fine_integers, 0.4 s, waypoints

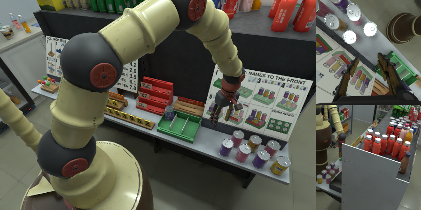R 651 -115 1011, 0 1 -100, -90 44 1, 64. Base. Camera 39 -335 1702, 48 54 -69, 70 -71 -6
65103,-11539,101072,-16539,26687,131,6365,0,0,0

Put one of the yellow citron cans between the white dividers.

67953,-21576,101050,-21945,22484,-92,6303,0,-1,0
